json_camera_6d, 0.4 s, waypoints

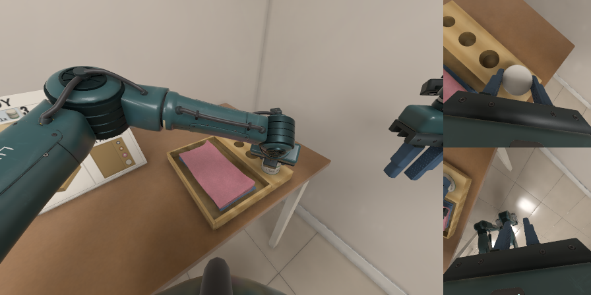R 345 45 304, -1 79 61, 99 10 -12, 26. L 158 34 495, 26 28 93, 91 25 -33, 55. Base. Camera 405, 0 -79 -61
{"right": {"position": [0.345, 0.045, 0.304], "rotation": [0.153, -0.603, 0.783, 0.988, 0.099, -0.116], "gripper": 0.026}, "left": {"position": [0.158, 0.034, 0.495], "rotation": [0.327, -0.926, 0.189, 0.909, 0.254, -0.329], "gripper": 0.055}, "base": [0.000, 0.000, 0.000]}

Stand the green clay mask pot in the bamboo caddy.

{"right": {"position": [0.345, 0.045, 0.304], "rotation": [0.153, -0.603, 0.783, 0.988, 0.099, -0.116], "gripper": 0.026}, "left": {"position": [0.158, 0.048, 0.506], "rotation": [0.327, -0.926, 0.189, 0.910, 0.254, -0.329], "gripper": 0.046}, "base": [0.000, 0.000, 0.000]}
